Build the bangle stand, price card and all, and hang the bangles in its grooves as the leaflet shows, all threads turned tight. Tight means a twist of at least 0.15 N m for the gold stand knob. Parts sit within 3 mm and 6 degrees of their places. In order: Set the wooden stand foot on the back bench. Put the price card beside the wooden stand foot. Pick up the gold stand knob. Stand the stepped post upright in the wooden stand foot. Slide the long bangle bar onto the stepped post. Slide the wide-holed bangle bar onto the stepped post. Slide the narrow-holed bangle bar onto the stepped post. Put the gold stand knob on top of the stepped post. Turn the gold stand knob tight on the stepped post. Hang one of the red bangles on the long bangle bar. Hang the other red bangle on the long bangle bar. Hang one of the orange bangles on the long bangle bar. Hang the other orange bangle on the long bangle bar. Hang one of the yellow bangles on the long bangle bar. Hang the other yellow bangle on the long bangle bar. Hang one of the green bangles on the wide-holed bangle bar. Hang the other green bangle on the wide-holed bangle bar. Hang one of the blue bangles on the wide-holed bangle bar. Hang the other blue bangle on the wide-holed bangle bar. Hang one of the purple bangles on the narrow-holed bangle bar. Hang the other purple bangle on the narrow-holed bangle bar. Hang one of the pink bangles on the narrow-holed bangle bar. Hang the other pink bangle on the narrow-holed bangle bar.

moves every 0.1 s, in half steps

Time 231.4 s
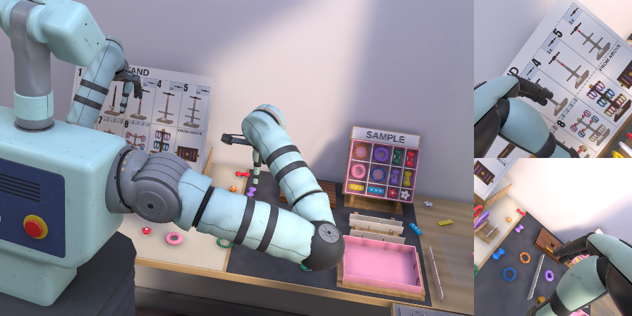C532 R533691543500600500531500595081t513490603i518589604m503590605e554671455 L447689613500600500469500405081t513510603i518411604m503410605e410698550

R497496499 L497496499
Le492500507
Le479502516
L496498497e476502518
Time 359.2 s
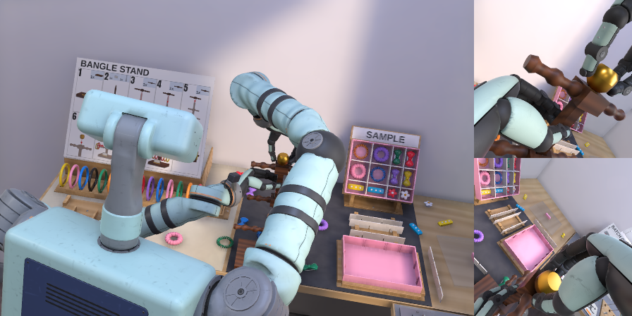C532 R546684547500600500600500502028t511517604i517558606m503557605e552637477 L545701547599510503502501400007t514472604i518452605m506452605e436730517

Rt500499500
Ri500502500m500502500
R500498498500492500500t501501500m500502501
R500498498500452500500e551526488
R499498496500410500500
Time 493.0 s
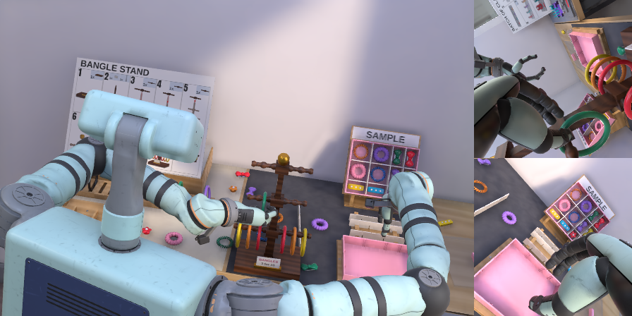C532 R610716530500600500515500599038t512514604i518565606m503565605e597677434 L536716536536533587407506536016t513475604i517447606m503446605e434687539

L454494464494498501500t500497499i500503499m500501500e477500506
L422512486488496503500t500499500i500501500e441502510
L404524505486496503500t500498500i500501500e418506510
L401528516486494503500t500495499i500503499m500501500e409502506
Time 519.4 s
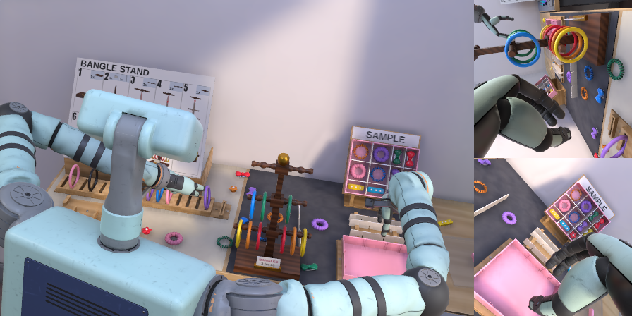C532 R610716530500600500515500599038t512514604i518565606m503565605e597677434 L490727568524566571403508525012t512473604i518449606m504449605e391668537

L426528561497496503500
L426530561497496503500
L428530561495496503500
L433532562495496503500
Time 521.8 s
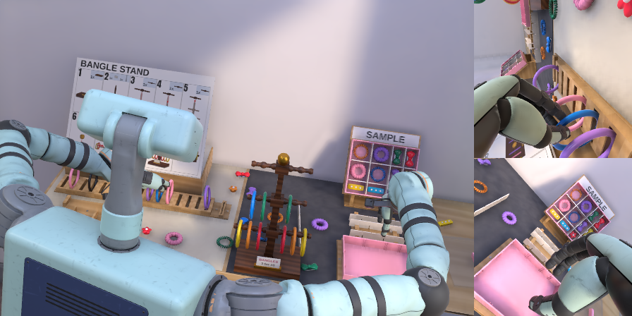C532 R610716530500600500515500599038t512514604i518565606m503565605e597677434 L468749600518571568402505520005t512471605i518453606m504453605e389679537

hold
L500498498t501495499i499503499m500500499
Lt501489497i500506498m500499499
hold
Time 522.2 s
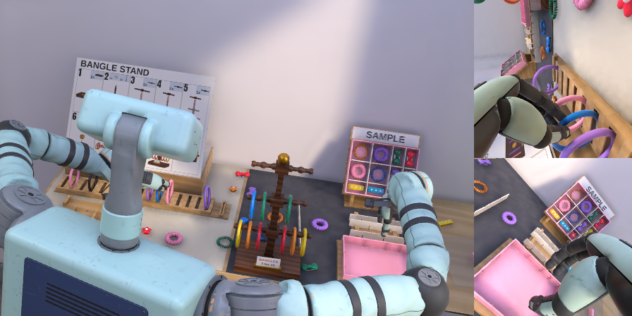C532 R610716530500600500515500599038t512514604i518565606m503565605e597677434 L468750600518571568402505520004t512470605i518454605m504453605e389679537

Lt501492497m500502499
Lt501493498
L498490499
L498484499
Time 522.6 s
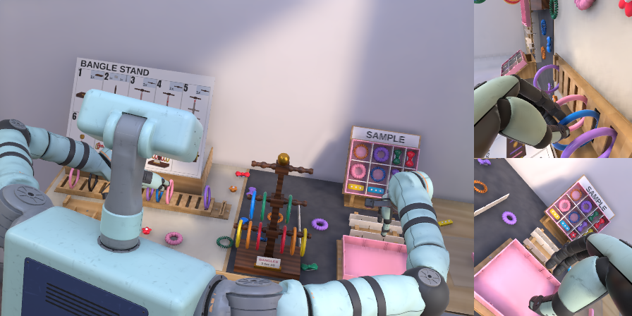C532 R610716530500600500515500599038t512514604i518565606m503565605e597677434 L467749600518571568402505520004t512470604i518454605m504453605e389679537

L499474496
L499462494
L498454482
L494456460
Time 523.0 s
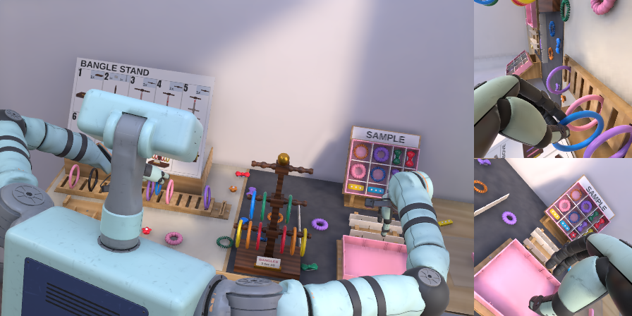C532 R610716531500600500515500599038t512514604i518565606m503565605e597677434 L467741597518570569402505520004t512470604i518454605m503453605e387672536

L491458445
L491460438
L494470450
L496486476500500500500
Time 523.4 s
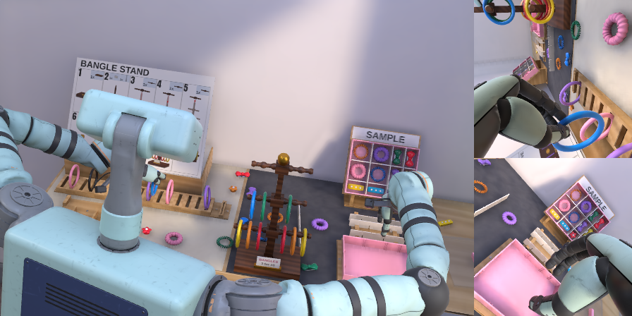C532 R609715530500600500515500599038t512514604i518565606m503565605e597677434 L466734586518570569402505520004t512470604i518454605m503453605e380665532

hold
hold
hold
hold
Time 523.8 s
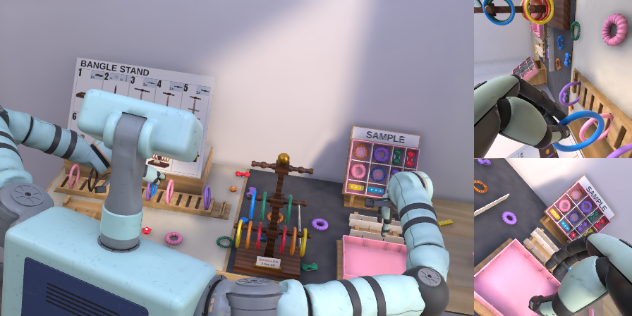C532 R610716531500600500515500599038t512514604i518565606m503565605e597677434 L465734586518571569402505520004t512470604i518454605m503453605e380665532

hold
L500496498
L501496498
hold
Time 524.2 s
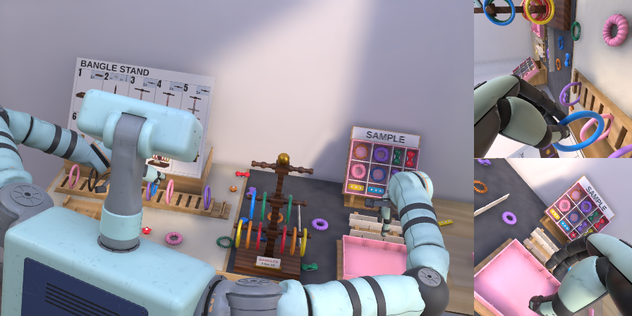C532 R610716530500600500515500599038t512514604i518565606m503565605e597677434 L466734586518571569402505520004t512470604i518454605m503453605e380665532

hold
hold
L528490464
L561486430501498498500
L572484416e529510518
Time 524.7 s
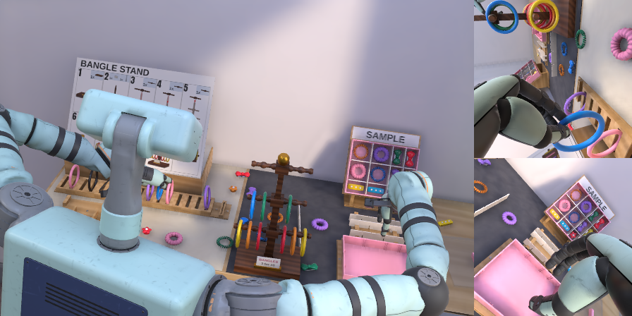C532 R609716530500600500515500599038t512514604i518565606m503565605e597677434 L472733579518570569402506519004t512470604i518454605m503453605e381666533

L572484416500498498500e540508521
L573484418499498496500e547510524
L571482419
L570484417501500498500
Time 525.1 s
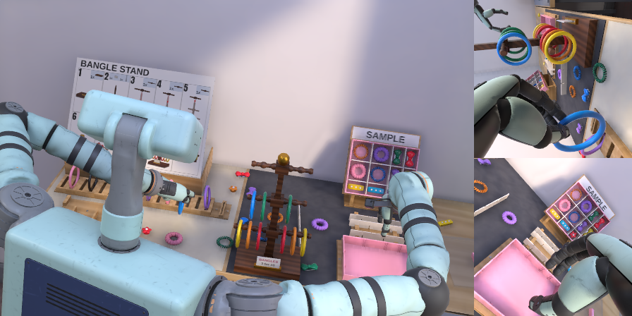C532 R610716530500600500515500599038t512514604i518565606m503565605e597677434 L488730561518570569402508518004t512470604i518454605m503453605e391668538

L570482417501500498500
L570484417501498498500
L571484419501498498500e593516517
L571484419501498496500e599512511
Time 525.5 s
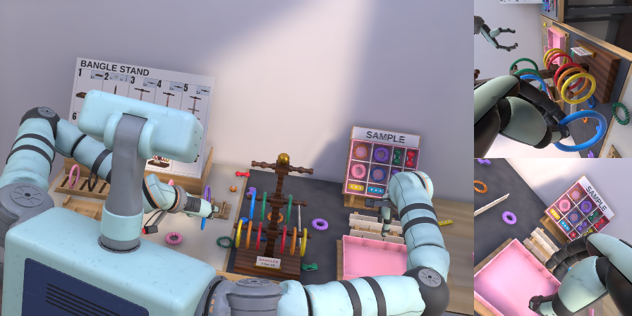C532 R610716530500600500515500599038t512514604i518565606m503565605e597677434 L504727543518569570402509517004t512470604i518454605m503453605e409672542

L571484419
L572484423
L578482430501500498500
L588482446e606506478
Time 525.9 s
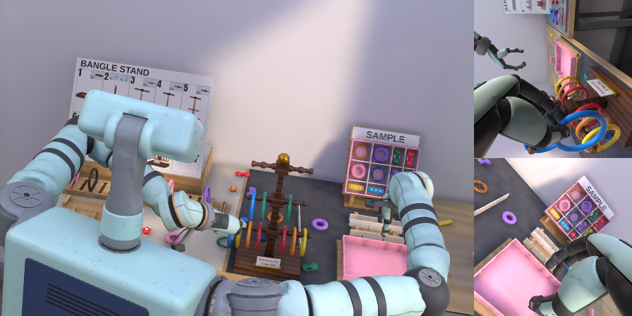C532 R610716530500600500515500599038t512514604i518565606m503565605e597677434 L521724526519569570402511516004t512470604i518454605m503453605e432675541

L596480462501500496500e598496472
L599482476
L601482486
L603480491501502498500
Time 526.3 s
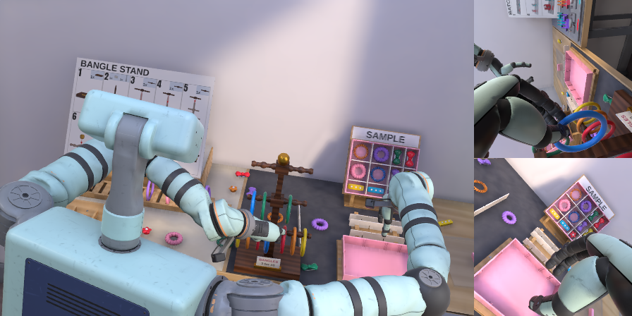C532 R610716530500600500515500599038t512514604i518565606m503565605e597677434 L543721519519568571402512515004t512470604i518454605m503453605e453674533

L601478500503504495500e570492458
L586474522503504497500
L569470545506502499500
L554468561506500499500
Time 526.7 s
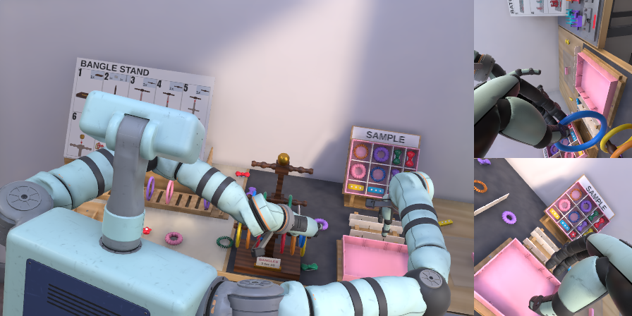C532 R610716530500600500515500599038t512514604i518565606m503565605e597677434 L564716523520566572402512516004t512470604i518454605m503453605e466672525

L539468567508500498500
L506472560
L473480548506502499500
L452492530e460492530
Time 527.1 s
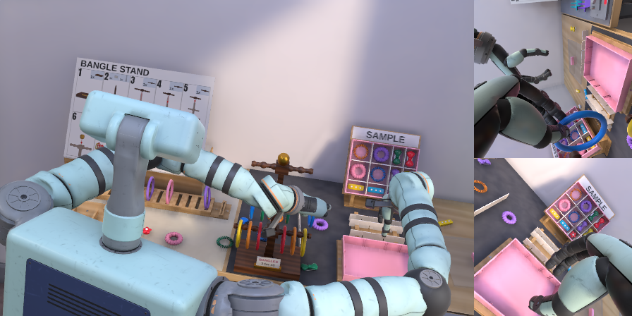C532 R610716530500600500515500599038t512514604i518565606m503565605e597677434 L567711536520563575402511517004t512470604i518454605m503453605e464670526

L448504515e462498528
L466504504e477502516
hold
hold
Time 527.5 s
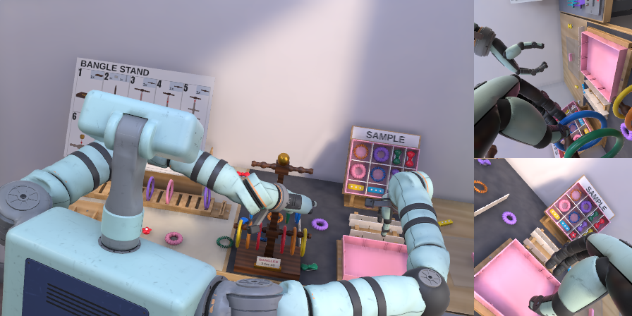C532 R610716530500600500515500599038t512514604i518565606m503565605e597677434 L560712538521562575402511518004t512470604i518454605m503453605e459669530

hold
hold
hold
L494496501
